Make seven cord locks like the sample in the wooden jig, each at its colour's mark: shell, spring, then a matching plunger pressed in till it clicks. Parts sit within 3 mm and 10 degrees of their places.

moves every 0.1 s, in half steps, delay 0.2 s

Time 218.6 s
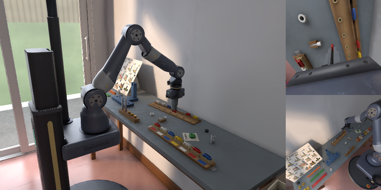C518 R549623552501600501580499560005e489513527

R418490395499506502500
R423492402497506501500
R433494414498506499500
R458506446
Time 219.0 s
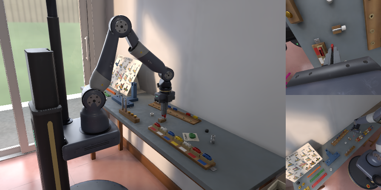C518 R531621529501600501582499557005e475504516

R482518478499502502500
R497516496
hold
hold
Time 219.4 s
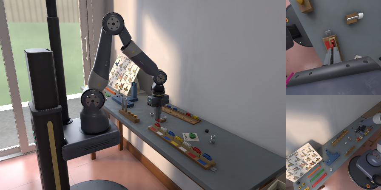C518 R524623519501600500584499555005e468501511

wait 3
R502500501
hold
hold
R500500500
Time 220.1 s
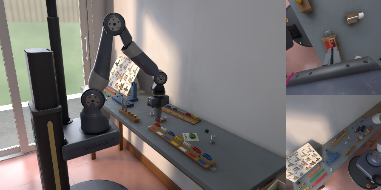C518 R524623520500600500584500555005e469501511

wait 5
R500508500
R500516500
R500518500
R498516499
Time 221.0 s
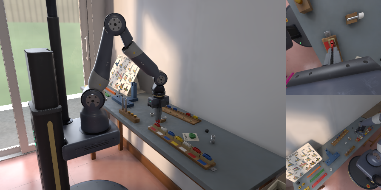C518 R524624520500600500584500555005e470502511

R498514499
R500514500
R500512500
R500510500
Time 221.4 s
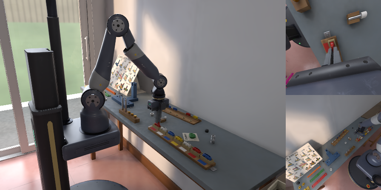C518 R524628520500600500584500555005e473503512

R500508500
R500510500
hold
hold
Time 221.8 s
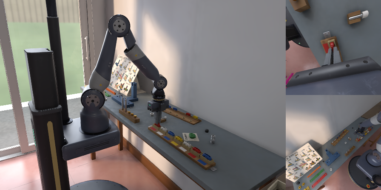C518 R524629520500600500584500555005e474503512

R498502499
R498496499
R498494499
R500492500
hold
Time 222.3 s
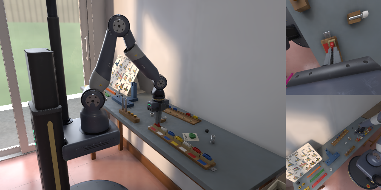C518 R524629520501600500584500555005e474503512

R500496500
hold
hold
hold
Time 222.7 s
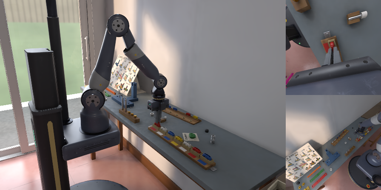C518 R524628520500600500584500555005e473503512

hold
hold
R501504498
R501506498500500500513
R500504500
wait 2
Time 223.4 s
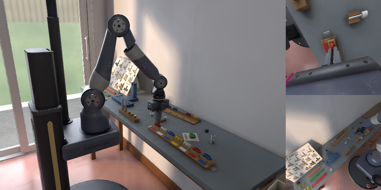C518 R524628520500600500584500555010e474503512

R500498500
R501484507
R503470521500498500500
R511472563500496500500
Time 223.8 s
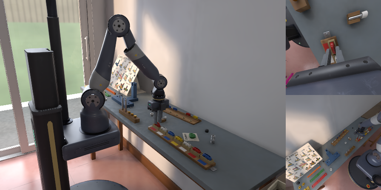C518 R524628520500600500584500555018e474503512

R519484605500496500500
R522492627500494500500
R522496627
R522498627502496501500
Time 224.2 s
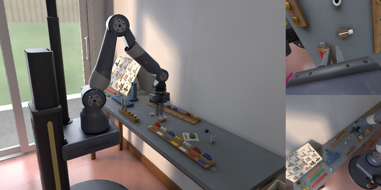C518 R527623537501600500582500557018e472503516

R523500630502496501500
R525502630503496499500
R524502628501496498500
R523504630500496500500
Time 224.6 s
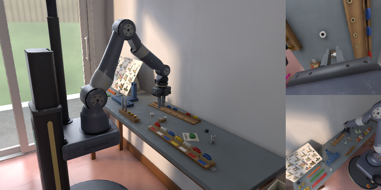C518 R532623565500600500580500560018e478508529

R522508627502496501500
R521510620503494499500
R519514603
R513520569502496501500
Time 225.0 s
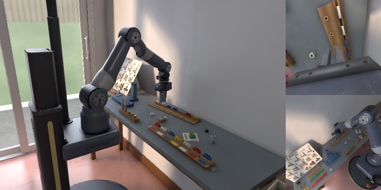C518 R537624593500600500578500562018e485517544

R507524530
R503514508
R500504500501500498500
hold
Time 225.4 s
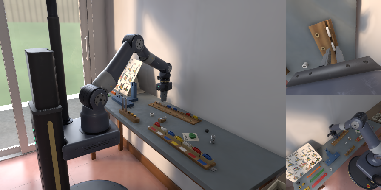C518 R540628606500600500577500564018e489526554

hold
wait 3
R499496497
hold
hold
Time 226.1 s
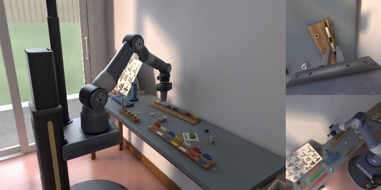C518 R540628606501600500577500564018e489527555

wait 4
R499506497
R499512497
R499516497
R499514497
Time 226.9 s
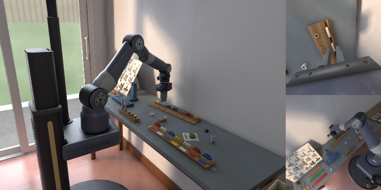C518 R540629606501600500577500564018e489527555

R499512497
R499508497
R499504497
hold
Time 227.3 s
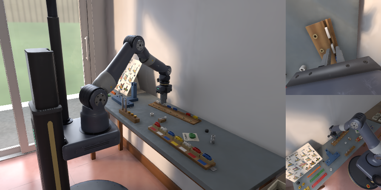C518 R540632606501600500577500564018e490528555

hold
R498498499500500500482
hold
hold
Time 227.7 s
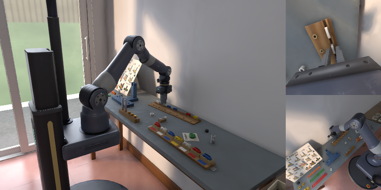C518 R540633606501600500577500564016e490528556

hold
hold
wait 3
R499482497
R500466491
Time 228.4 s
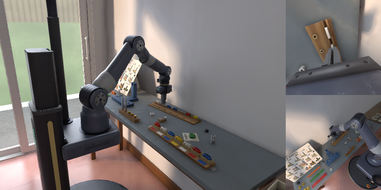C518 R540633606501600500577500564005e490528556

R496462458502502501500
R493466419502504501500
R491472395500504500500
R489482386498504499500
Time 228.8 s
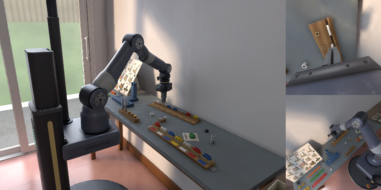C518 R540628602500600500577500564005e488524552

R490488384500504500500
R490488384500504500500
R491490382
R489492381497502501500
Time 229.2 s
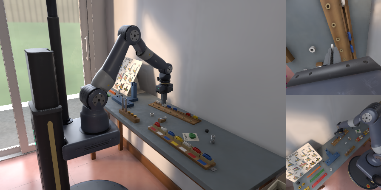C518 R538623578501600501579499561005e484514538

R490492384497504501500
R490492384500504500500
R490494384500504500500
R489494381
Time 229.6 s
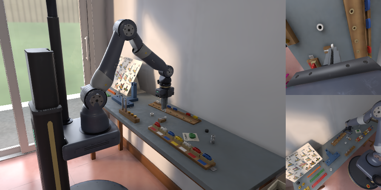C518 R535622553500600500581499559005e479507525

R491494382498504499500
R492494385498504499500
R491494391497504501500
R493498405497504501500
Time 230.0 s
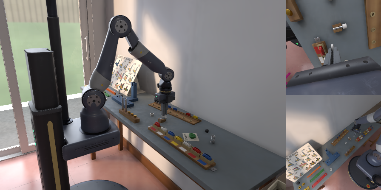C518 R533621527501600501582499557005e474503514

R496508440
R500518478
R501516498500500500500
hold
